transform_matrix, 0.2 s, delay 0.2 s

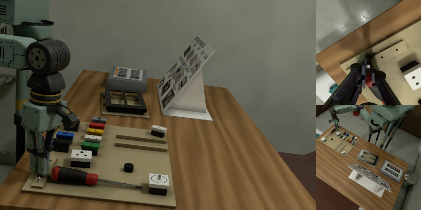R 533 -431 37, 0 0 -100, 23 97 0, 8. Base. Camera 939 -1144 454, -21 93 -29, 96 26 14
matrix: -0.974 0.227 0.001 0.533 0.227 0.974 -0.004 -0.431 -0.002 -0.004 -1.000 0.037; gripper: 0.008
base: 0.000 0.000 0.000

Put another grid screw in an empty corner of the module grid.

matrix: -0.976 0.219 0.001 0.533 0.219 0.976 -0.004 -0.430 -0.002 -0.004 -1.000 0.059; gripper: 0.000
